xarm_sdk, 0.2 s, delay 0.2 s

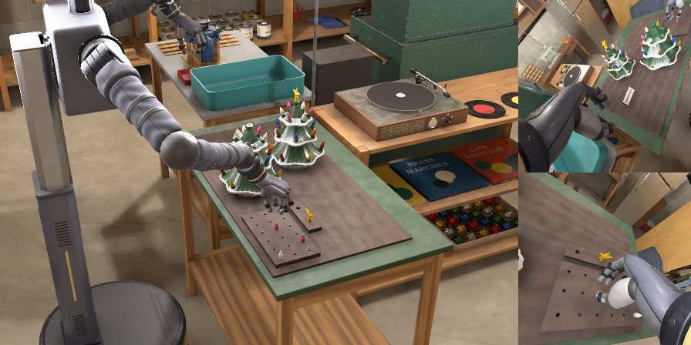R 499 -354 884, -1 3 -100, 95 -30 -2, 18, tips 15 31 124, 24 63 126, 6 63 125, -10 40 66, -21 39 60. L 441 319 1152, 0 0 -100, -82 58 -1, 34, tips 15 -22 124, 24 -71 125, 6 -71 125, -10 -40 66, -21 -39 59. Base. Camera -143 -1928 2037, 30 80 -52, 94 -35 -1
right.set_servo_cartesian([498.7, -353.9, 884.1, -178.8, -1.2, 72.6])
right.set_gripper_position(155)
right.move_thumb(15.2, 30.7, 124.1)
right.move_index(23.9, 63.2, 125.5)
right.move_middle(6.0, 63.3, 125.1)
right.move_ring(-9.7, 39.9, 66.1)
right.move_little(-21.3, 38.6, 59.5)
left.set_servo_cartesian([440.7, 319.2, 1152.3, -179.7, 0.0, -125.2])
left.set_gripper_position(300)
left.move_thumb(14.7, -22.2, 124.4)
left.move_index(24.1, -71.1, 125.1)
left.move_middle(6.2, -71.2, 125.1)
left.move_ring(-10.1, -40.4, 65.9)
left.move_little(-21.1, -39.3, 59.3)
base.move(0.0, 0.0, 0.0)

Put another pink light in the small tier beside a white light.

right.set_servo_cartesian([491.6, -375.7, 847.5, -179.8, 0.1, 70.5])
right.set_gripper_position(154)
right.move_thumb(15.3, 31.0, 124.2)
right.move_index(23.8, 63.3, 125.5)
right.move_middle(6.0, 63.5, 125.1)
right.move_ring(-9.8, 39.8, 65.9)
right.move_little(-20.9, 38.8, 59.3)
left.set_servo_cartesian([440.6, 319.3, 1152.3, -179.7, 0.1, -125.2])
left.set_gripper_position(301)
left.move_thumb(14.8, -22.2, 124.4)
left.move_middle(6.1, -71.0, 125.1)
left.move_ring(-10.2, -40.7, 65.2)
left.move_little(-21.3, -39.1, 58.9)
